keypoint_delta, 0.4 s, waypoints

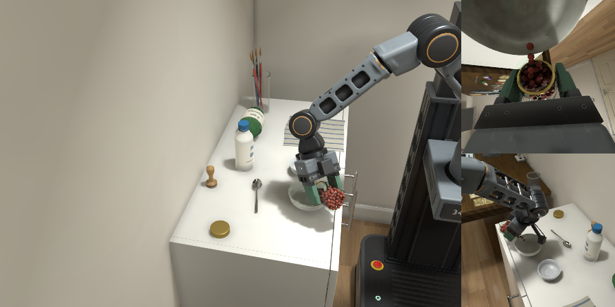R 212 709 797, 26 84 -48, 89 -1 46, 58. Camera 790, -2 58 81, 100 4 0

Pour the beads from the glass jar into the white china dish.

R491505522513474476497475457
